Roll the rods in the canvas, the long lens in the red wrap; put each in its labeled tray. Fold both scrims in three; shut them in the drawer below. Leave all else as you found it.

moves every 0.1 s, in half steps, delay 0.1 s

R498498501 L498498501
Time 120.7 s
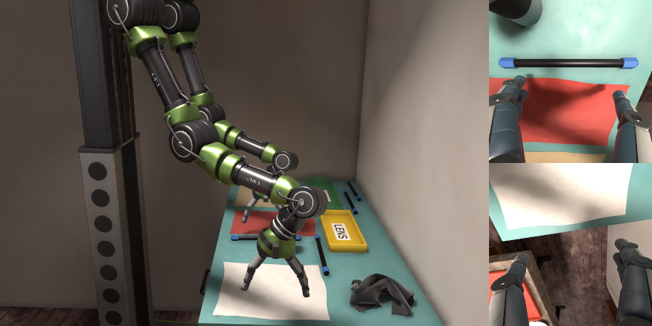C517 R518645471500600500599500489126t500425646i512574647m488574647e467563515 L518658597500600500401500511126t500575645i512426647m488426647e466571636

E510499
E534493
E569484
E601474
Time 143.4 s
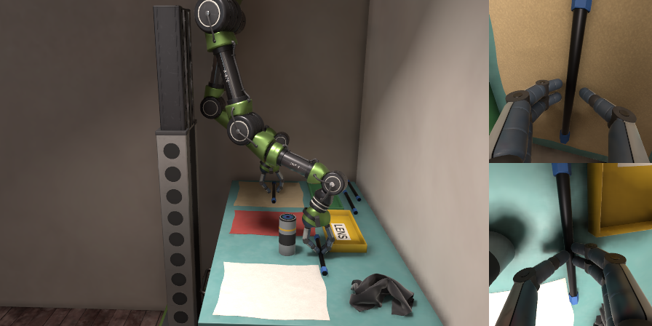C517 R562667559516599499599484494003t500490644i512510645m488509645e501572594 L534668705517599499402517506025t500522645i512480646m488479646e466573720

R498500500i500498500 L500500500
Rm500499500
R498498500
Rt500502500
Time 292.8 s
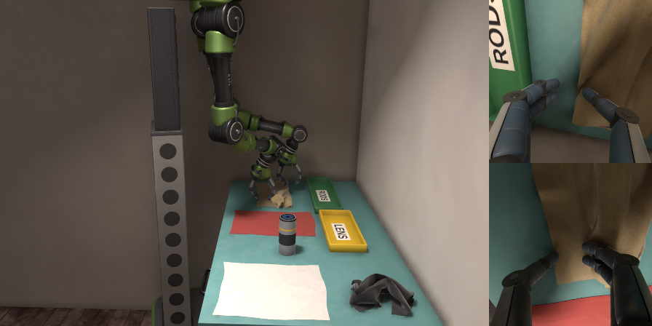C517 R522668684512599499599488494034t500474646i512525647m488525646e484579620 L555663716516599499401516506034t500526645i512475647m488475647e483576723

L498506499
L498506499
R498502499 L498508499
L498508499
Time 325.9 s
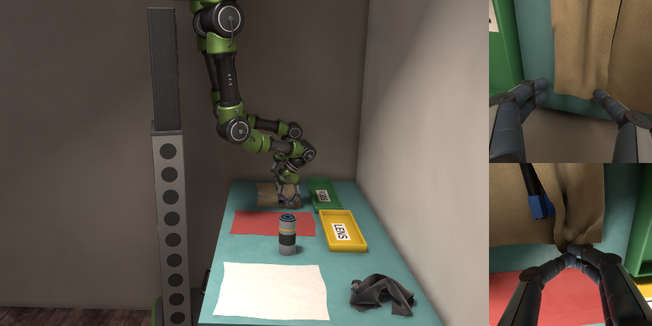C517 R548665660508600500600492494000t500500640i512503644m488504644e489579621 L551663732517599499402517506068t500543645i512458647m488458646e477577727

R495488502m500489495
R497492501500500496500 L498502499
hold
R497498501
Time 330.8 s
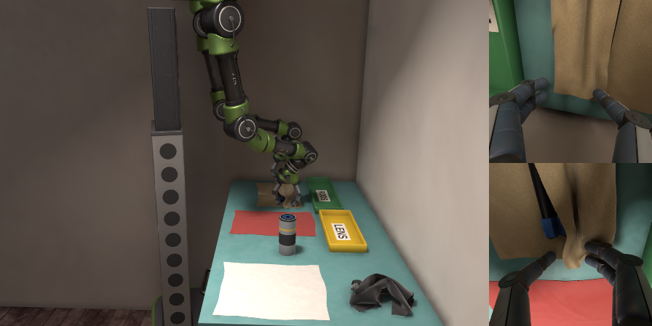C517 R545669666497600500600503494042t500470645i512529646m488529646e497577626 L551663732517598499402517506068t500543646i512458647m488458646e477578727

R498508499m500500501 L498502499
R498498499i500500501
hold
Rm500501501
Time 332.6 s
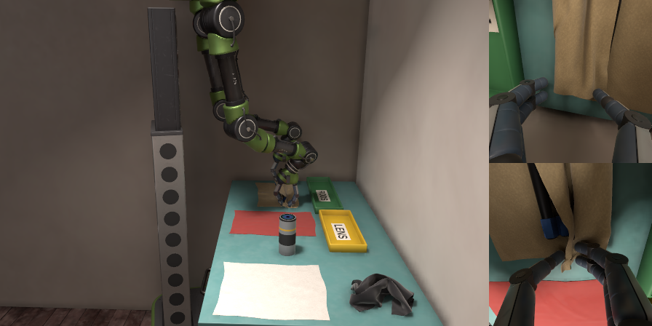C517 R545669666497600500600503494012t500484646i512513647m488513647e497577626 L551663732517598499402517506068t500543645i512458647m488458646e477578727

Rt500505500i500493499m500494500
Rt500505500i500493499m500494500
Rt500505500i500493500m500494500
Rt500506500i500494500m500494500
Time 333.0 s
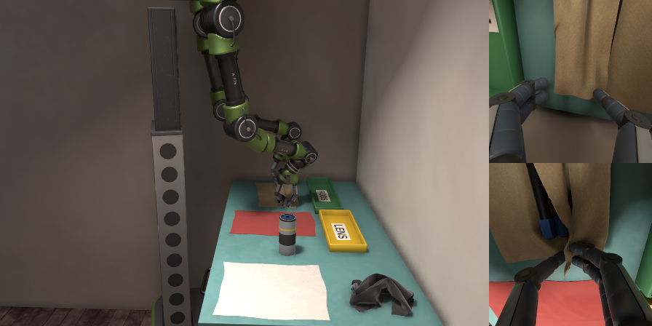C517 R545669667497600500600503494001t500489646i512507647m488507647e497577626 L551663732517598499402517506068t500543645i512458647m488458646e477578727

Rt500506499i500494499m500493499
Rt500503499i500496499m500497499 L500502500
Rt500512494i500489495m500490495
Rt500521489i500482491m500483491
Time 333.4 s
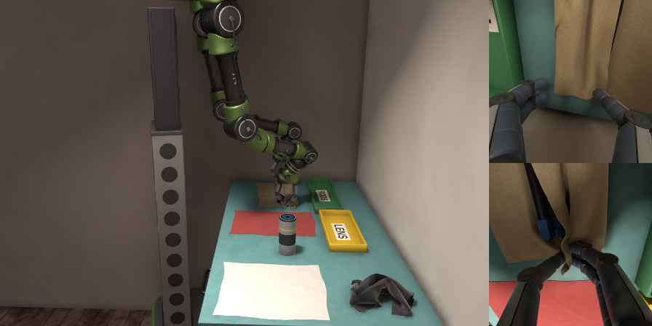C517 R545668667497600500600503494000t500490646i512505648m488504648e497577626 L551663732517598499402517506068t500543645i512458647m488458646e477578727

Rt500525485i500478488m500480489 L498500499
Rt500524486i500479489
hold
hold
hold
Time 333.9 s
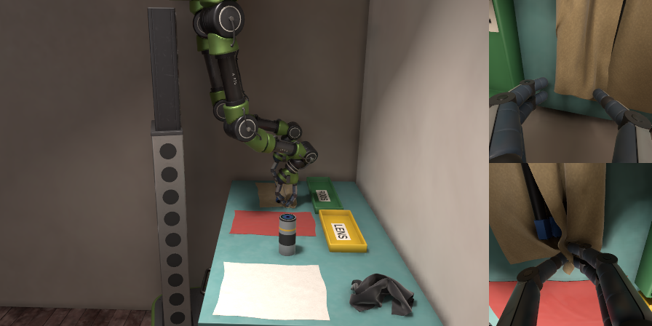C517 R545669667497600500600503494000t500492645i512504647m488504647e497577626 L551663732517598499402517506068t500543646i512458647m488458646e477578727

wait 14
Rt500523487i500481490m500481490
Rt500516492i500488493m500488493
Rt500504498i500500498m500500498
Rt500496500i500507499m500508499
Rt500494501i500508500m500508500
Rt500494501i500507500m500508500
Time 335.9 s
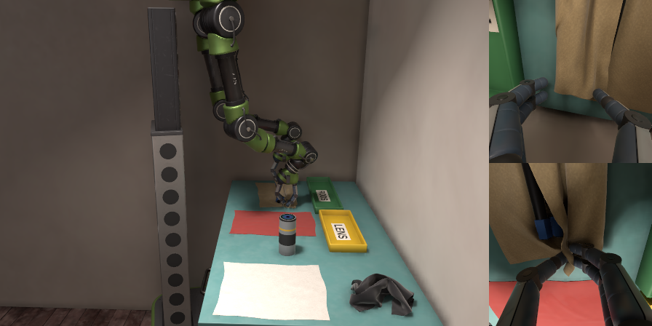C517 R545669666497600500600503494003t500489645i512509646m488509646e497577626 L551663732517598499402517506068t500543646i512458647m488458646e477578727

Ri500503500m500504500
Rt500499500m500501500
hold
Rt500501500
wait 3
R500496500
R500490500
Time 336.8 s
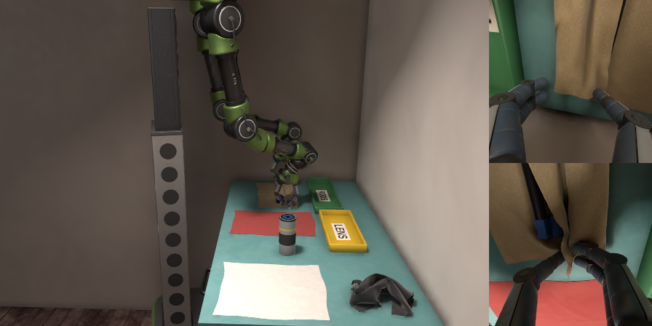C517 R545669666497600500600503494008t500487646i512512646m488512646e497577626 L551663732517598499402517506068t500543646i512458647m488458646e477578727

R500486500
R499486502
hold
hold
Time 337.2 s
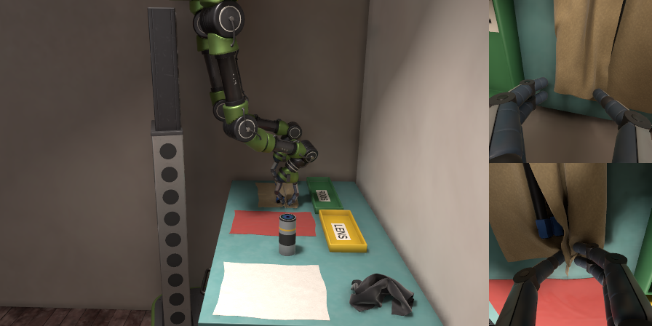C517 R546667667497600500600503494008t500487646i512512646m488512646e496578626 L551663732517598499402517506068t500543646i512458647m488458646e477578727

R498498499
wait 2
Rt500506499i500496500m500496500
hold
Rt500505500i500495500m500496500
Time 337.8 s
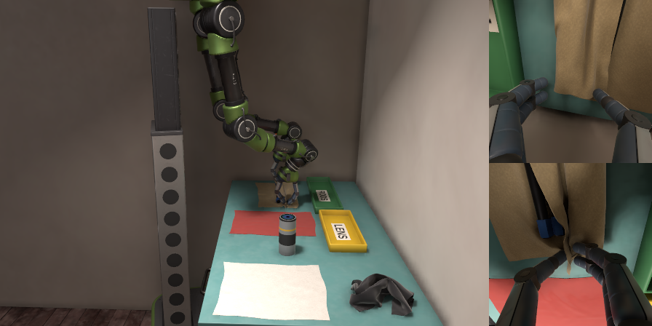C517 R546667667497600500600503494002t500491645i512510646m488510646e496578626 L551663732517598499402517506068t500543646i512458647m488458646e477578727

Rt500504500i500495500m500496500
Rt500504500i500495500m500496500
Rt500505500i500495500m500495500
Rt500505500i500494500m500495500
Rt500501499i500493499m500494499
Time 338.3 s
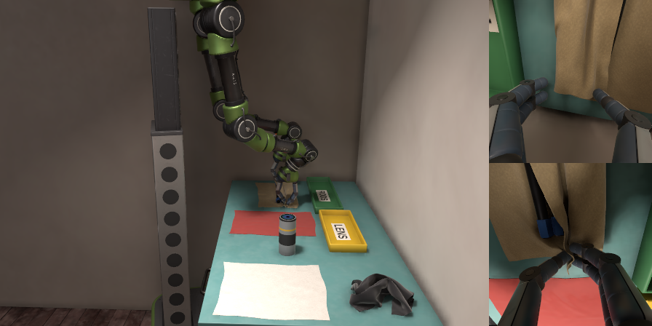C517 R546667667497600500600503494000t500494647i512507648m488507647e496578626 L551663732517598499402517506068t500543646i512458647m488458646e477578727

Rt500504498i500496498m500497499
Rt500514494i500489495m500490496
Rt500523488i500483491m500485492
Rt500527484i500479488m500480489
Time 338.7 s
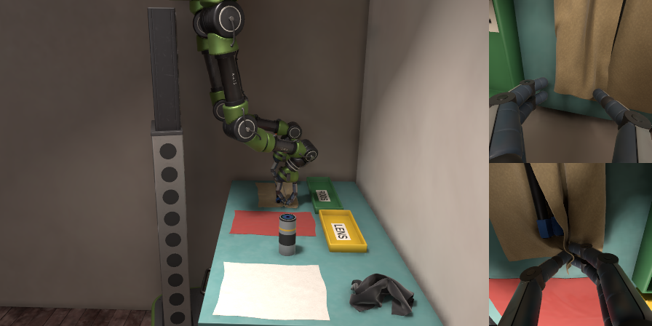C517 R546667667497600500600503494000t500495646i512506648m488505647e496578626 L551663732517598499402517506068t500543646i512458647m488458646e477578727

hold
Ri500479489
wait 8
R498496499501500498500
R496492498500500496500
R495488496499500493500
R492484494499500491500
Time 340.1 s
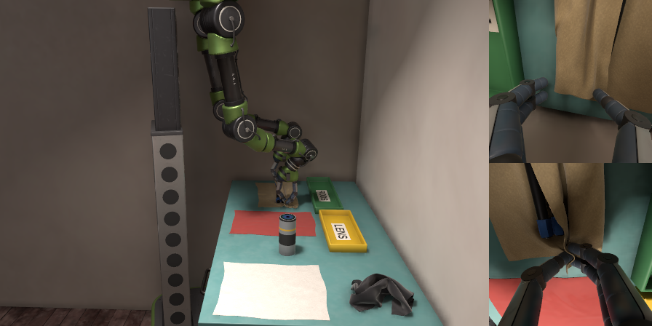C517 R545666667499600500600501494000t500495646i512505647m488505647e494578625 L551663732517598499402517506068t500543646i512458647m488458646e477578727

R490482494500498489500
R487482495500498489500
R483484493500500489500
R481486494499500491500
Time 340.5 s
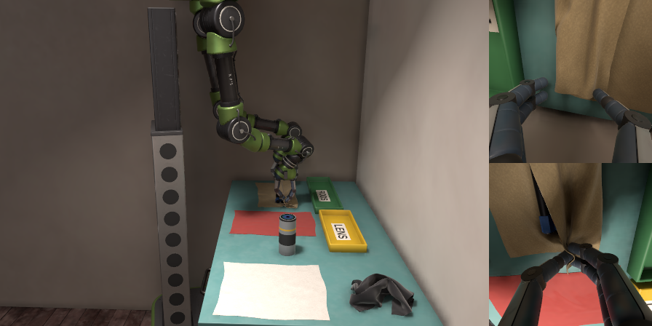C517 R544663666505600500600495494000t500496646i512505647m488505647e489579622 L551663732517598499402517506068t500543646i512458647m488458646e477578727

R481490494499500491500
R486492496
hold
hold
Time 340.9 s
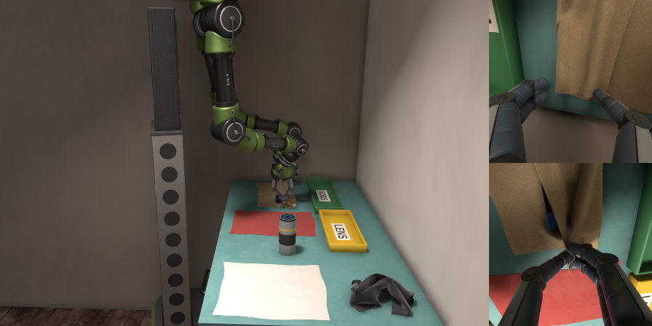C517 R542661665508600500599492494000t500496646i512505647m488505647e485579619 L551663732517598499402517506068t500543646i512458647m488458646e477578727

hold
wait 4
R494500500499500497500
R489500500500500496500
R482500501499500491500
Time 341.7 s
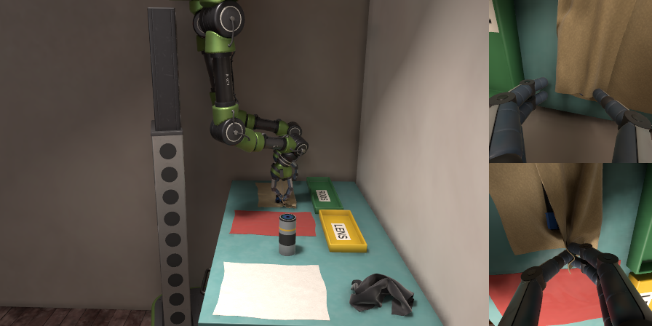C517 R541661665509600500599491494000t500496646i512505647m488505647e484579619 L551663732517598499402517506068t500543646i512458647m488458646e477578727

R478500502498502488500
R475502503497502486500
R473504502498500484500
R473508502500500485500
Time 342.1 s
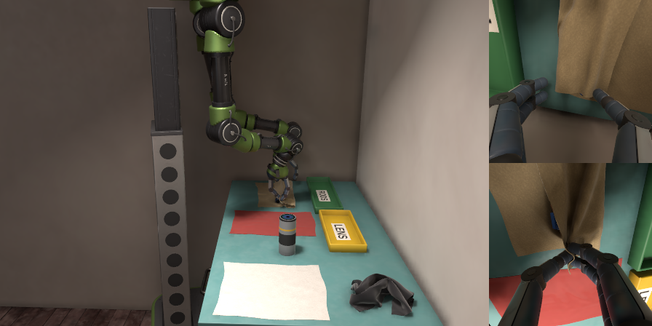C517 R538662665515599498599484494000t500496646i512505647m488505647e480579616 L551663732517598499402517506068t500543646i512458647m488458646e477578727

R474510500500500485500
R476512501500500485500
R476514501500500485500
R480516502501500483500
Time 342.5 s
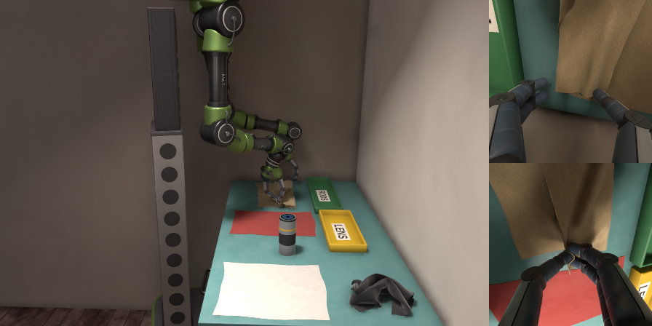C517 R534664666524597498597476494000t500496646i512505647m488505647e475579612 L551663732517598499402517506068t500543646i512458647m488458646e477578727

R480516500500500485500
R486514498499500487500 Lt500500499
R487512499499500491500
R492508499500500494500
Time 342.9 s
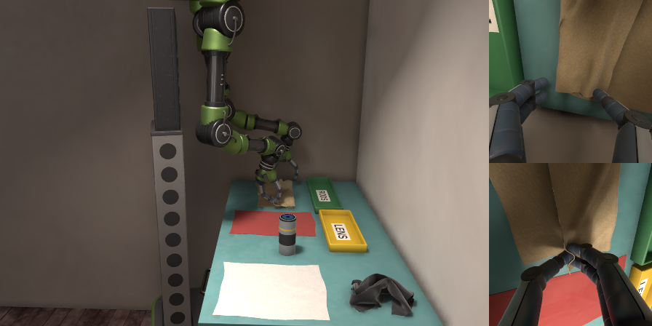C517 R532666666532595497594467494000t500496646i512505647m488505647e473578608 L551663732517598499402517506068t500543645i512458647m488458646e477578727

hold
L500502500t500500501
hold
L498500499
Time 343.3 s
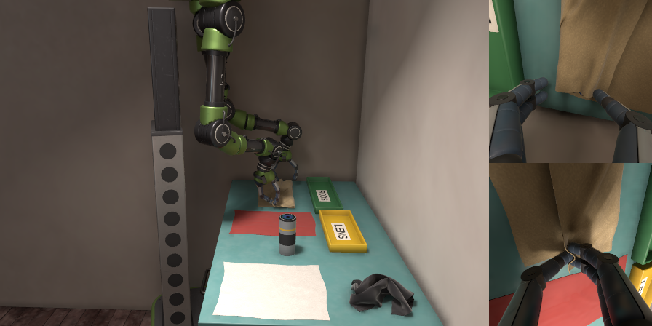C517 R531667666534594498594466494000t500496646i512505647m488505647e473578608 L551663732517598499402518506068t500543645i512458647m488458646e477577727

hold
hold
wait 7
Lt500501501
hold
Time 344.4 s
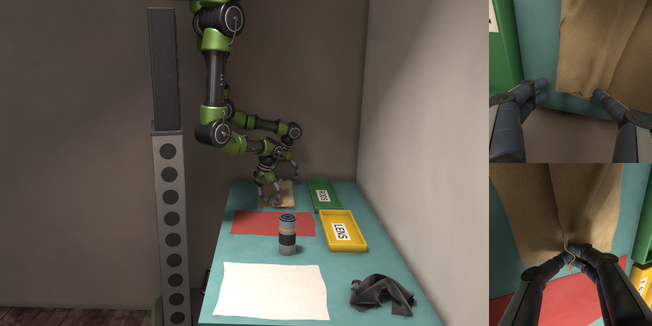C517 R531667666534594498594466494000t500496646i512505647m488505647e473578608 L551663732517598499402517506068t500543645i512458647m488458646e477578727

hold
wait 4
L497500501t500501500
hold
hold
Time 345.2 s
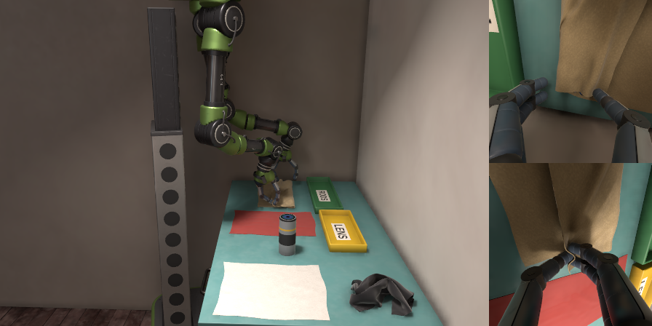C517 R531667666534594498594466494000t500496646i512505647m488505647e473578608 L551663732517599499402517506068t500543646i512458647m488458646e477578727

L500502500t500500499
R500500500
R502500501
R504502502 L498500499
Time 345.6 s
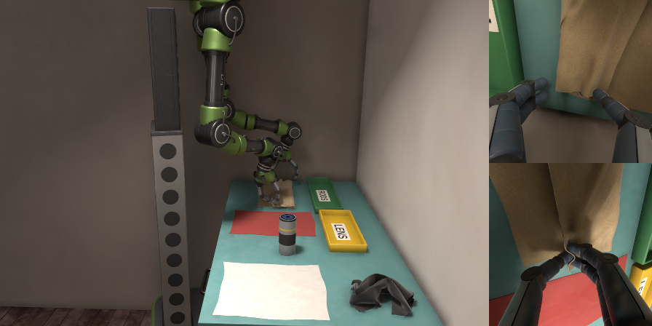C517 R531667666534594498594466494000t500496646i512505647m488505647e473578608 L551663732517598499402517506068t500543645i512458647m488458646e477578727

R506502500
R506502500
hold
L498502499
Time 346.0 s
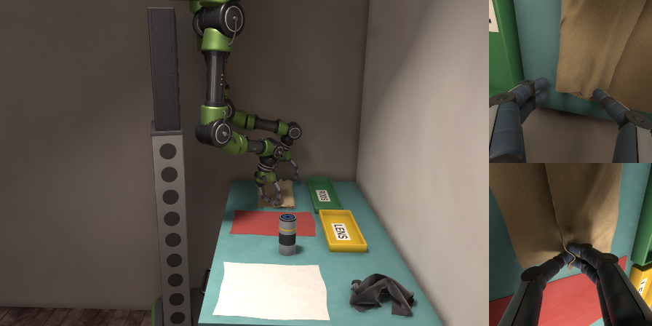C517 R533667666534594498594466494000t500496646i512505647m488505647e473578609 L551663732517598499402518506068t500543645i512458647m488458646e477578727

Lt500501501
hold
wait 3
R498498499t500523487i500480490m500482491 L500500500t500495500i500505500m500505500
R496496498t500512492i500491494m500492495 L498498499t500488500i500512500m500512500
